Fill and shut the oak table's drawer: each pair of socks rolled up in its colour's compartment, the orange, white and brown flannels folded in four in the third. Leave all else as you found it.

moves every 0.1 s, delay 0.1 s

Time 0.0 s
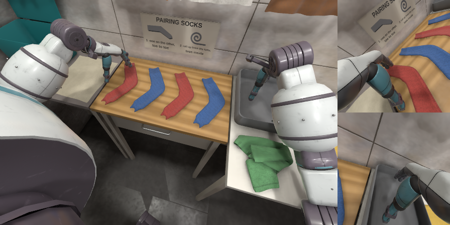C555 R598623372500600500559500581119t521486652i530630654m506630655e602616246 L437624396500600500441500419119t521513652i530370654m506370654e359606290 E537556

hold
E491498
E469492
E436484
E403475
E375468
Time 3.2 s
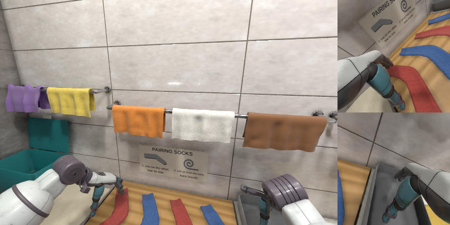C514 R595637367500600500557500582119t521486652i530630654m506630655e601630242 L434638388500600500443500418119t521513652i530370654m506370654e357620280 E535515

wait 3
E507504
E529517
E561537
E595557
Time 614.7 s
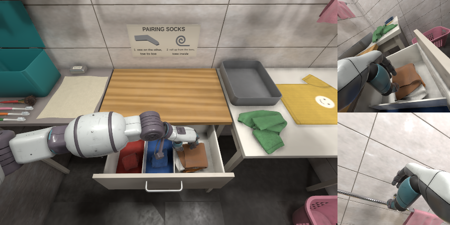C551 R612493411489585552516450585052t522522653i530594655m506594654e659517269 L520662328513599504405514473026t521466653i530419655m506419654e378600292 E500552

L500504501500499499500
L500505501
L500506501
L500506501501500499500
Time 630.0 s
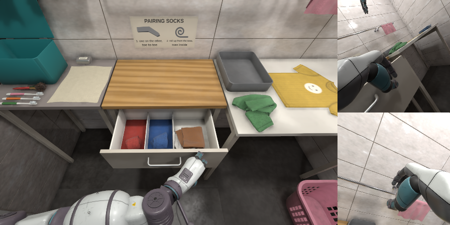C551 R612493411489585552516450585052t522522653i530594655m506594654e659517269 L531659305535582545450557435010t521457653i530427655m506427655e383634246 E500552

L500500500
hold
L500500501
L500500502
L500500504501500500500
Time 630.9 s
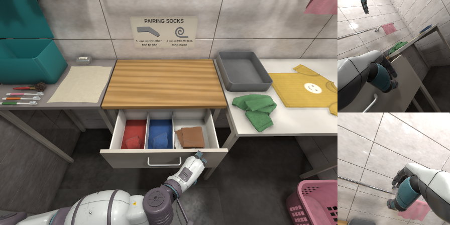C551 R612493411489585552516450585052t522522653i530594655m506594654e659517269 L531659306536581547451559436009t521457653i530427655m506428654e383634246 E500552

L499501506501500499500
L500501506
L499501506m500497501
L500501506500499500500e500499504
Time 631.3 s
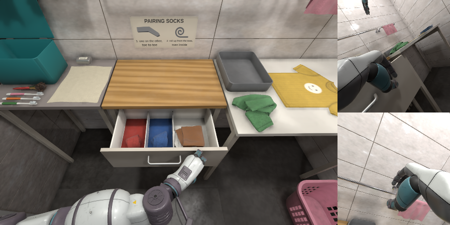C551 R612493411489585552516450585052t522522653i530594655m506594654e659517269 L531659308536580548451560437009t521457653i530427655m506428654e383634246 E500552

L500501506501499499500m500497501e501500503
L500501505
L499501505m499496501
L500501505500499500500
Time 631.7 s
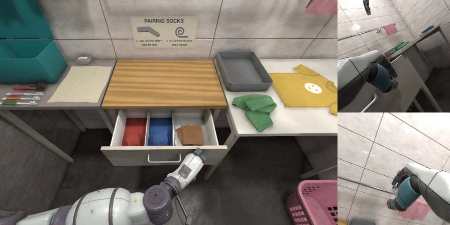C551 R612493411489585552516450585052t522522653i530594655m506594654e659517269 L531659310537579549452561437010t521457653i530427655m506428654e383634246 E500552

L500501504m499496501
hold
L499500502
hold
Lm500497501
hold
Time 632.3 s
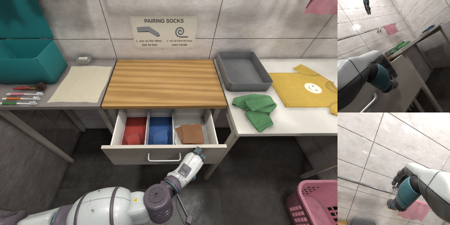C551 R612493411489585552516450585052t522522653i530594655m506594654e659517269 L531659311536579549453561437010t521457653i530427655m506427654e384634246 E500552

hold
L500501503501500499500
L500501505502499499500
L500502509502499498500
L500502511503499498500
L499502512503499498500
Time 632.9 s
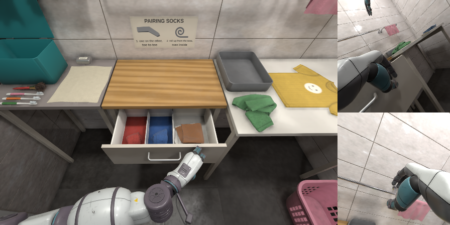C551 R612493411489585552516450585052t522522653i530594655m506594654e659517269 L531659313538577552454564438010t521457653i530427655m506427654e384635245 E500552

L499503511503498498500
L499503512503498498500
L499503512503498498500e503502498
L499503512503498498500m499498501e503502499
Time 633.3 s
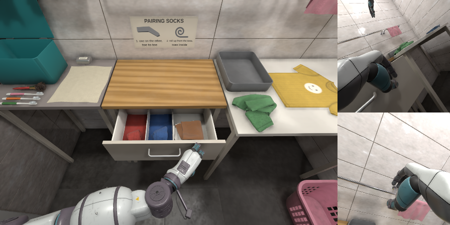C551 R612493411489585552516450585052t522522653i530594655m506594654e659517269 L531660317539573556457568440011t521457653i530427655m506426655e386636243 E500552

L499503512503498498500
L500503512504499498500
L499502512504499497500m500499501
L499502512503498497500
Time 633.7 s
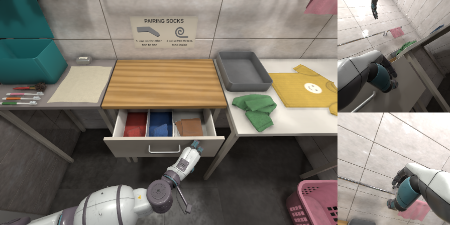C551 R612493411489585552516450585052t522522653i530594655m506594654e659517269 L531661322540569561460572444011t521457653i530427655m505426655e387637242 E500552

L499503512503498498500
L500503512503498498500m499499500
L500503512503498498500
L500503512503498498500m499500500e505503500
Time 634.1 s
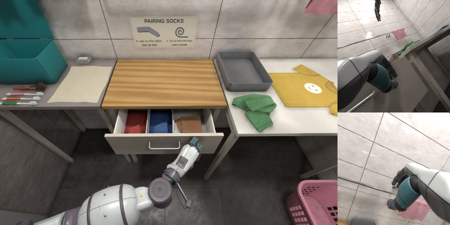C551 R612493411489585552516450585052t522522653i530594655m506594654e659517269 L531662327540565565464576446011t521457653i530427655m506426655e390639240 E500552

L499503512503498498500m500499500e505502501
L499503512503498497500e505503500
L499503512503499497500
L499503512503499498500
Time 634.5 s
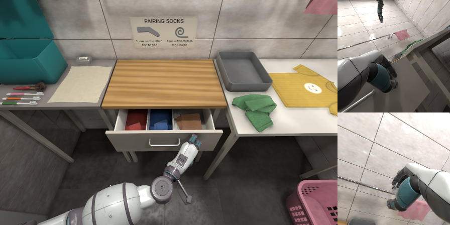C551 R612493411489585552516450585052t522522653i530594655m506594654e659517269 L531662331541560569468580450010t521457653i530427655m506427654e392640240 E500552

L500503512503498498500
L500503512503498498500
L500503512503498498500
L499503512503498498500m500499501
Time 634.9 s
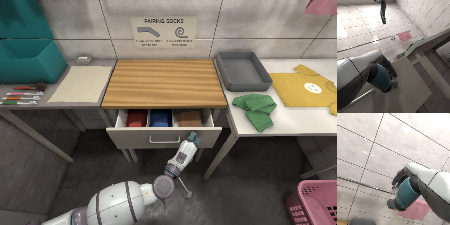C551 R612493411489585552516450585052t522522653i530594655m506594654e659517269 L531663336541554573472584454010t521457653i530427655m506427654e395642241 E500552

L499503512503498498500
L499503512503499498500
L500503512503499497500
L500503513503498497500
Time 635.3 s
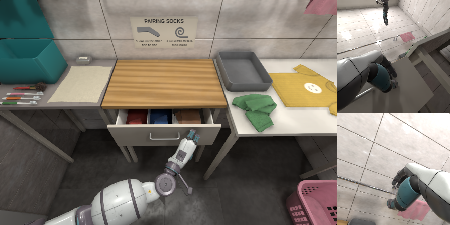C551 R612493411489585552516450585052t522522653i530594655m506594654e659517269 L531663340541550576474586457010t521457653i530427655m506427654e397642242 E500552

L500503513503498498500m499498501
L499503513503498498500
L499503512503499498500
L500503512503499498500
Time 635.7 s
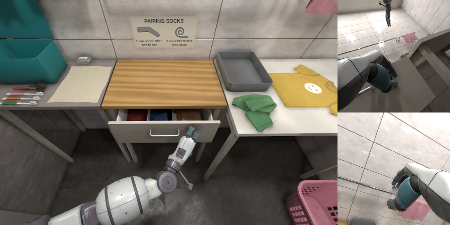C551 R612493411489585552516450585052t522522653i530594655m506594654e659517269 L531664345541545579479589460010t521457653i530427655m506427654e399643245 E500552

L500503512503498498500
L500503513503498498500
L500502513503499498500
L499502513502499499500
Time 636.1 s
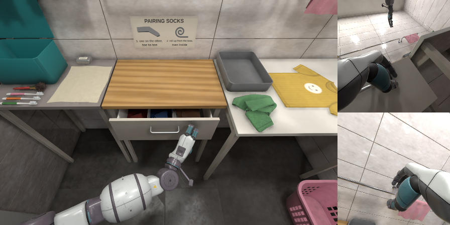C551 R612493411489585552516450585052t522522653i530594655m506594654e659517269 L531665350541540582482592465010t521457653i530427655m505427654e402643248 E500552

L499502512501499499500m500497501
L500502513
L500502513
L500501513500500500500m500498501
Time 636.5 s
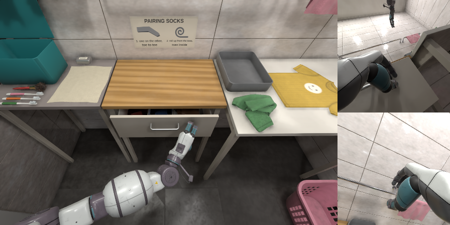C551 R612493411489585552516450585052t522522653i530594655m506594654e660517269 L530665355540538583483593466010t521457653i530427655m506426654e404643251 E500552

L500501513
L500501513
L500501512
L500501513
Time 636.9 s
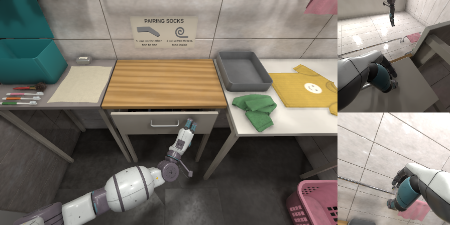C551 R612493411489585552516450585052t522522653i530594655m506594654e659517269 L530665359540537583484593466010t521457653i530427655m506426654e405643253 E500552

L500501513
L500501511m501498502
L500501508
L500501505m500499501
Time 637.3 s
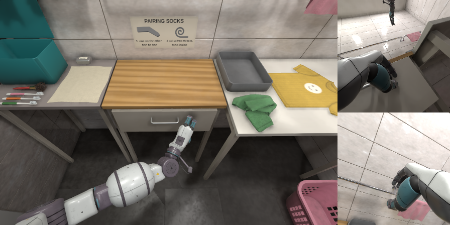C551 R612493411489585552516450585052t522522653i530594655m506594654e659517269 L530666363540537583483593466010t521457653i530427655m506426655e406642256 E500552

hold
hold
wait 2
L500501503
L500502504
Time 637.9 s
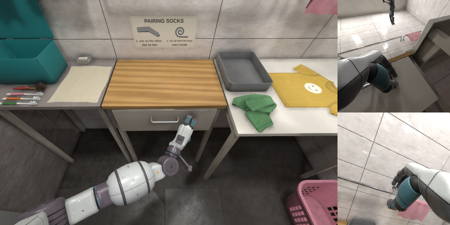C551 R612493411489585552516450585052t522522653i530594655m506594654e659517269 L530666364540538583483593466010t521457653i530427655m506427655e406642256 E500552

L500502505m500499500
L500502505
L500502506
L500502506m499499500
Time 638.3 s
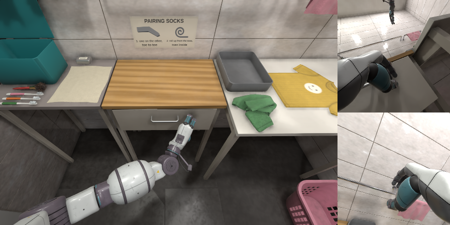C551 R612493411489585552516450585052t522522653i530594655m506594654e659517269 L530666366540537583483593466010t521457653i530427655m506427654e407642257 E500552

L500502506
L500502505
L500502505
L500502506m500498501
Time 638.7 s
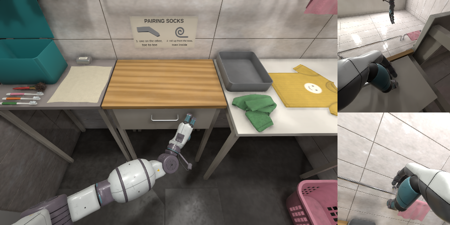C551 R612493411489585552516450585052t522522653i530594655m506594654e659517269 L530667367540537583483593466010t521457653i530427655m505427654e407642258 E500552

L500501506
L500501506
L500501505m500498502
L500501505
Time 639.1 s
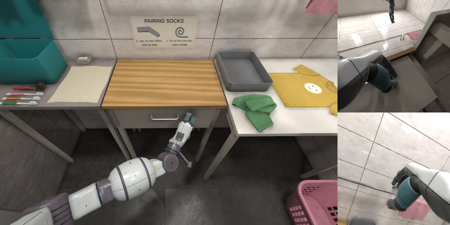C551 R612493411489585552516450585052t522522653i530594655m506594654e660517269 L530667369540537584483593466010t521457653i530427655m506427654e408642259 E500552

L500501505
L500501506
L500501506
L500501506
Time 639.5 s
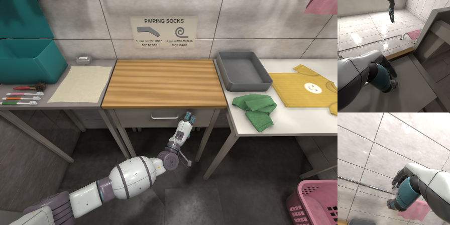C551 R612493411489585552516450585052t522522653i530594655m506594654e659517269 L530667371540537584483593466010t521457653i530427655m506427655e409642260 E500552

L500500505
L500500505
L500500505
L500500504m500501499
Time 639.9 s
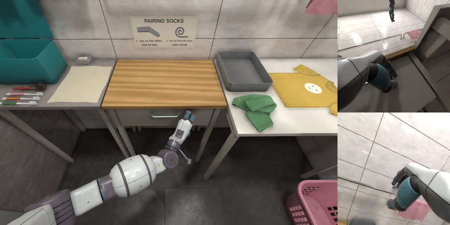C551 R612493411489585552516450585052t522522653i530594655m506594654e659517269 L530667373540538583483593466011t521457653i530427655m506425656e409641262 E500552

L500500504
L500500504
L500500504
L500500504
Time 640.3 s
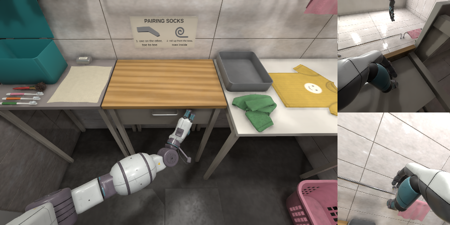C551 R612493411489585552516450585052t522522653i530594655m506594654e659517269 L530667375540538583483593466010t521457653i530427655m506426655e410641263 E500552

L500500504
L500500504
L500500504
L500500504
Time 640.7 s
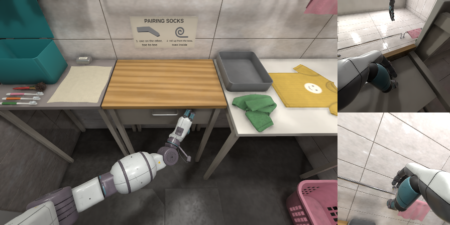C551 R612493411489585552516450585052t522522653i530594655m506594654e659517269 L530667376540538583483593466010t521457653i530427655m506428654e410641264 E500552

L500500506
R500501501 L500501507m500498501
L500501500
Lm500495503
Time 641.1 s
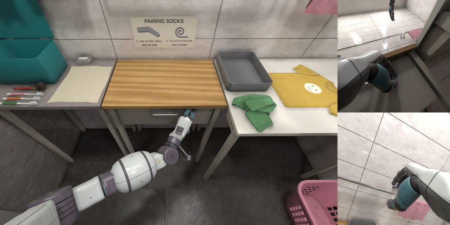C551 R612493411489584552516449585052t522522653i530594655m506594654e659517269 L530667376540537584483593467009t521457653i530427655m506429653e410641264 E500552

hold
hold
hold
hold
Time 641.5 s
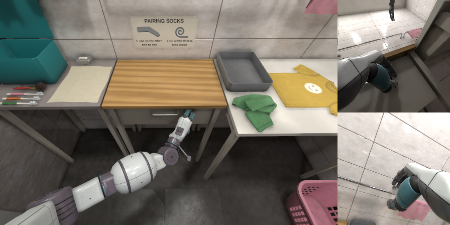C551 R612493411489585552516450585052t522522653i530594655m506594654e660517269 L530667376540538583483593466010t521457653i530427655m506428654e410641264 E500552

L498500496m499497502
L496500490m499496502
L494500482m500499500
L493500476t500501500i500499500
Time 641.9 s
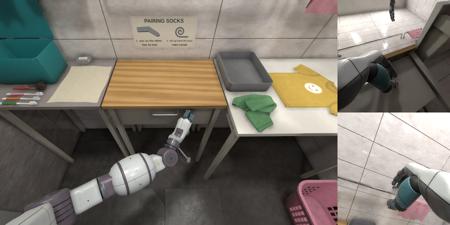C551 R612493411489585552516450585052t522522653i530594655m506594654e659517269 L529667372540538583483593466011t521457653i530427655m505425656e408641260 E500552

L491499474t500505500i500495500m500497499
L489497476t500508500i500492500m500493499
L486495479499501500500t500511500i500490500m500490500
L484492481498501501500t500511500i500489500m500489500
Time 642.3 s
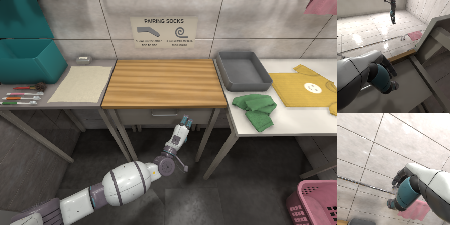C551 R612493411489585552516450585052t522522653i530594655m506594654e659517269 L524666362541538583483592465025t521465653i530419655m506419654e401641253 E500552

L482490483497501501500t500511500i500489500m500489500
L482489483497501501500t500511500i500489500m500489500
L481489483498501501500t500509500i500492500m500492500
L481490483498501501500
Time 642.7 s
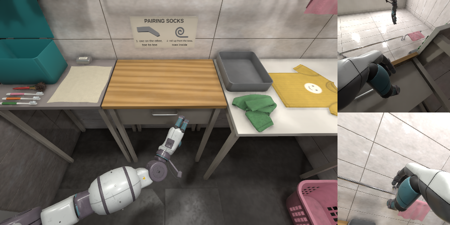C551 R612493411489585552516450585052t522522653i530594655m506594654e660517269 L517662354541543581481590462052t521478653i530406655m506405655e391638247 E500552

L481490483498501501500
L482490484498501501500
L486491487498501501500
L490494490
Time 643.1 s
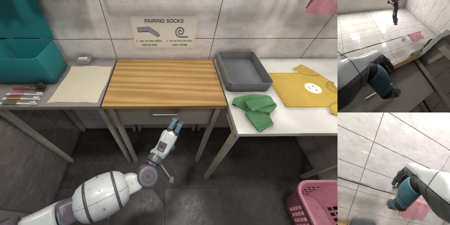C551 R612493411489585552516450585052t522522653i530594655m506594654e660517269 L509658348541546579479589459056t521480653i530404655m506404655e381634241 E500552

L495497495499500500500
hold
L500500500
hold
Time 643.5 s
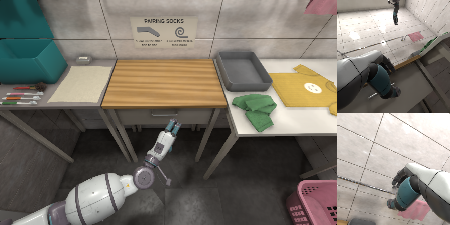C551 R612493411489585552516450585052t522522653i530594655m506594654e659517269 L508657346541547578479588458056t521480653i530404655m506404655e380633240 E500552

L500500500
hold
hold
hold
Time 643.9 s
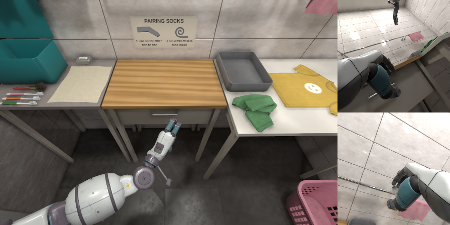C551 R612493411489585552516450585052t522522653i530594655m506594654e660517269 L508657346541547578479588458056t521480653i530404655m506404655e380633240 E500552

hold
hold
hold
hold
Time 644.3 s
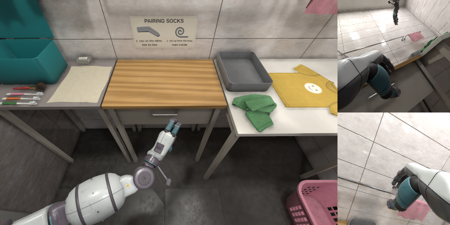C551 R612493411489585552516450585052t522522653i530594655m506594654e659517269 L508657346541547578479588458056t521480653i530404655m506404655e380633240 E500552

done
